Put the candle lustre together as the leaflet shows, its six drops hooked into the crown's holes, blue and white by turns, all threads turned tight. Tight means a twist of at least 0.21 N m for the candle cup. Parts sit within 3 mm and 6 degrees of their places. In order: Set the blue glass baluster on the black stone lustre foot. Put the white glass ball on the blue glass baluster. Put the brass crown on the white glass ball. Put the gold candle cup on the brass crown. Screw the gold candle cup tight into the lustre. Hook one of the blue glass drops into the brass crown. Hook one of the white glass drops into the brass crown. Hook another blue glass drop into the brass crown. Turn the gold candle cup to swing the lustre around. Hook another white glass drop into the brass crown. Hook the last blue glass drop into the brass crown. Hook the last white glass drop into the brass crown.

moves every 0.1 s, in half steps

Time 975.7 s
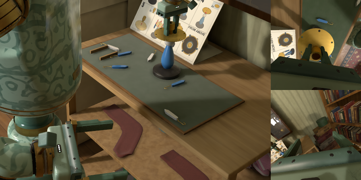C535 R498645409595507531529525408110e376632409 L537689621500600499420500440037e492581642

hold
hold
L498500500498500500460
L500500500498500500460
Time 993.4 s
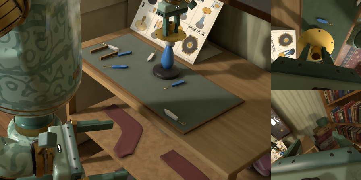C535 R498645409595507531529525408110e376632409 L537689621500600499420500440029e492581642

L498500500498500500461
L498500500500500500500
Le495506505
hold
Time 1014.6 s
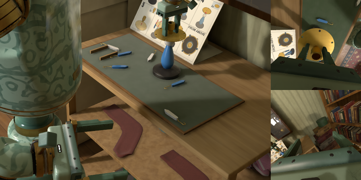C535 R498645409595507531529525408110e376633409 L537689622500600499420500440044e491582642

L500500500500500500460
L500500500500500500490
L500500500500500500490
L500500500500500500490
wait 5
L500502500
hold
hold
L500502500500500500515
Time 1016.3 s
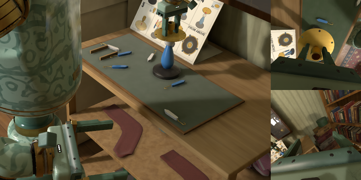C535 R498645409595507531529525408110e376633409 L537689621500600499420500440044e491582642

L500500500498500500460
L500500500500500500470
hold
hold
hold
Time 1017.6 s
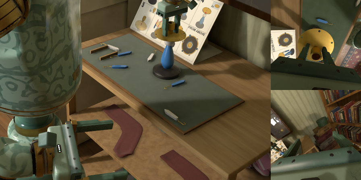C535 R498645409595507531529525408110e376633409 L537689621500600499420500440044e491582642

hold
L498500502500500500460
L498500502500500500460
L500500500500500500464
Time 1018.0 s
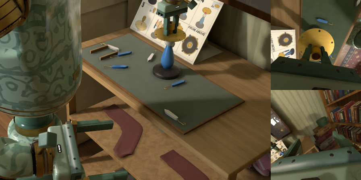C535 R498645409595507531529525408110e376633409 L537689621500600499420500440029e491582642

L500500500
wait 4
L500502500
hold
hold
L500502500500500500515
hold
hold
L500500500
hold
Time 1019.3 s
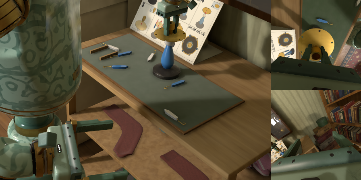C535 R498645409595507531529525408110e376633409 L537689621500600499420500440029e491582642

hold
hold
hold
L500500500500500500460
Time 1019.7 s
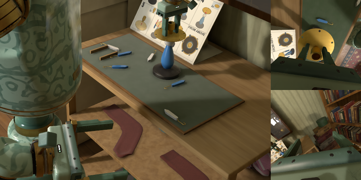C535 R498645409595507531529525408110e376633409 L537689621500600499420500440044e491582642

L500500500500500500460
L500500500500500500467
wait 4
L500502500
hold
hold
L500502500500500500515
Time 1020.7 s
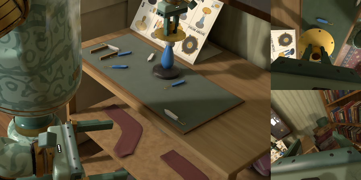C535 R498645409595507531529525408110e376632409 L537689621500600499420500440029e492582642

hold
hold
hold
L498500500498500500460
L498500500498500500460
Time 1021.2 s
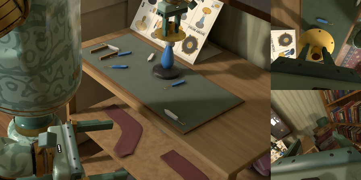C535 R498645409595507531529525408110e376633409 L537689621500600499420499440039e491582642

L500500502500500500461
hold
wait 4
L500502500
hold
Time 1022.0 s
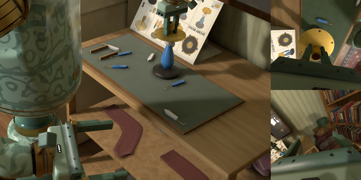C535 R498645409595507531529525408110e376632409 L537689621500600499420499440029e491582642

hold
L500502502500500500515
hold
L498500500
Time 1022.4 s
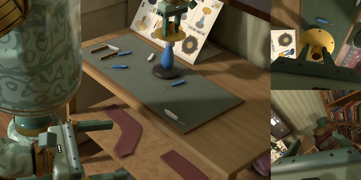C535 R498645409595507531529525408110e376633409 L537689621500600499420499440044e491582642

hold
hold
hold
L500500500500500500460
L500500500500500500460
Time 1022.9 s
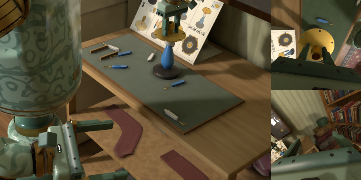C535 R498645409595507531529525408110e376633409 L537689621500600499420499440029e491582642

L500500500500500500460
L500500500500500500490
L500500500500500500490
L500500500500500500490
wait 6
L500502500
hold
hold
L500502500500500500515
hold
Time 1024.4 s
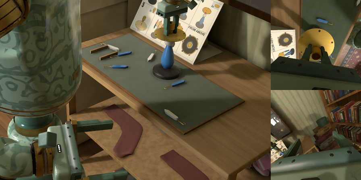C535 R498645409595507531529525408110e376633409 L537689621500600499420500440031e491582642

L500500500
hold
hold
L500500500500500500460
L500500500500500500460
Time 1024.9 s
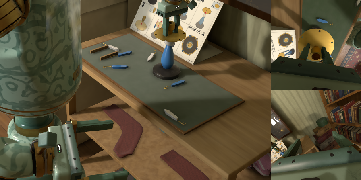C535 R498645409595507531529525408110e376633409 L537689621500600499420500440029e491582642

L500500502500500500471
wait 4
L500502500
hold
hold
L500502500500500500515
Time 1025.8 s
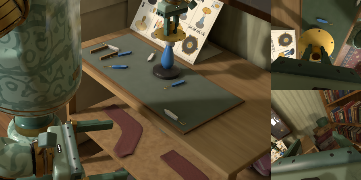C535 R498645409595507531529525408110e376632409 L537689621500600499420500440032e492582642

hold
L498500500
hold
hold
hold
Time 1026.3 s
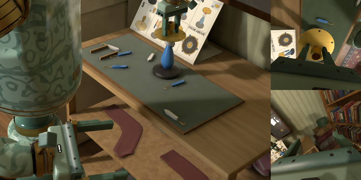C535 R498645409595507531529525408110e376633409 L537689621500600499420500440044e491582642

L500500500500500500460
L500500500500500500460
L500500500500500500471
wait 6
L500502500
hold
hold
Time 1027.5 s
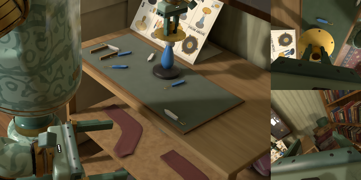C535 R498645409595507531529525408110e376632409 L537689621500600499420500440029e492582642

L500502500500500500515
hold
L500500500
hold
L498500500500500500460
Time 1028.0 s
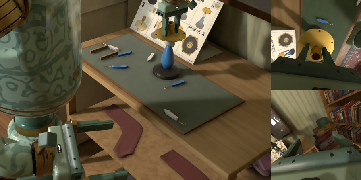C535 R498645409595507531529525408110e376633409 L537689621500600499420500440044e492581642

L498500500500500500460
L500500500498500500465
hold
hold
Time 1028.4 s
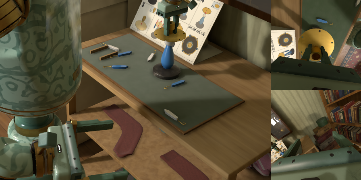C535 R498645409595507531529525408110e376633409 L537689621500600499420499440029e491582642

L500500500500500500500
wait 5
L500502500
hold
hold
L500502502500500500515
hold
L498500500
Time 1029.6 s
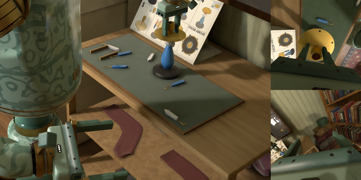C535 R498645409595507531529525408110e376633409 L537689621500600499420500440044e491582642

hold
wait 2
L500500500500500500460
L500500500500500500460
L500500500500500500467
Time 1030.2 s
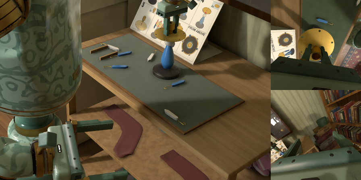C535 R498645409595507531529525408110e376633409 L537689621500600499420500440029e491581642

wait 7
L500502500
hold
hold
L500502500500500500515
hold
L500500500
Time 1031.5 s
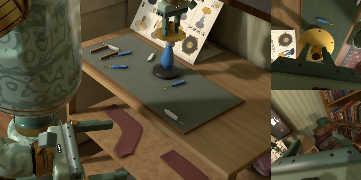C535 R498645409595507531529525408110e376633409 L537689621500600499420500440044e492582642

hold
L500500500500500500460
L500500500500500500460
L500500500500500500471
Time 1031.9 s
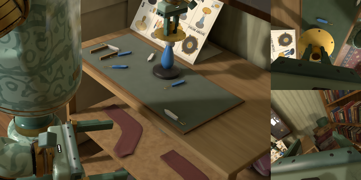C535 R498645409595507531529525408110e376633409 L537689621500600499420500440029e492581642

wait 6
L500502500
hold
hold
L500502500500500500515
hold
hold
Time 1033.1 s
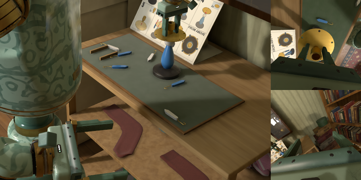C535 R498645409595507531529525408110e376633409 L537689621500600499420500440044e492581642

L498500500
L498500502498500498460
L500500500498500500460
L500500500500500500471
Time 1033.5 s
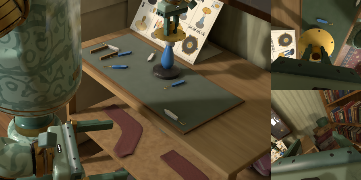C535 R498645409595507531529525408110e376633409 L537689621500600499420499440029e491582642

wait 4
L500502500
hold
hold
L500502500500500500515
hold
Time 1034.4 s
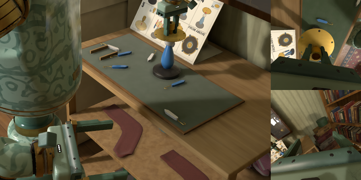C535 R498645409595507531529525408110e376633409 L537689621500600499420500440037e491582642

hold
L498500502
L498500502500500500460
L500500500500500500460
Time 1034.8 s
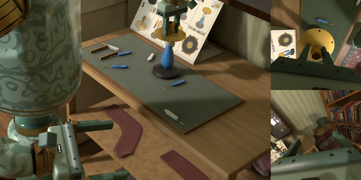C535 R498645409595507531529525408110e376633409 L537689621500600499420500440029e491582642

L500500500500500500471
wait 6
L500502500
hold
hold
L500502500500500500515
hold
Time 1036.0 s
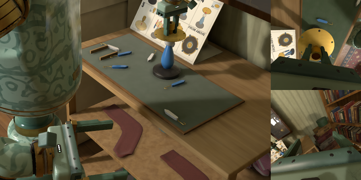C535 R498645409595507531529525408110e376633409 L537689621500600499420500440031e491582642

L500500500
hold
hold
L500500500500500500460
L500500500500500500460
